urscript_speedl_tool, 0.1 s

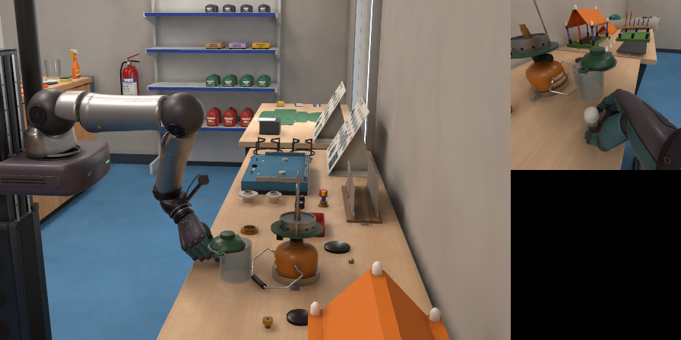R -94 618 1389, 64 77 2, 4 0 -100, 20, tips 16 22 124, 15 72 126, 6 44 74, -10 40 66, -22 39 60. Base. Camera 632, 0 27 96, 100 0 0

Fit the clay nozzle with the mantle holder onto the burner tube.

speedl(in_tool([0.000, 0.000, 0.000, 0.00, 0.00, 0.00]), a=5)
rq_move(205)
set_thumb([-0.002, 0.020, 0.000])
set_index([0.001, -0.024, 0.000])
set_middle([0.000, 0.000, 0.000])
set_ring([0.000, 0.000, 0.000])
set_little([0.000, 0.000, 0.000])
set_base([0.000, 0.000, 0.00])
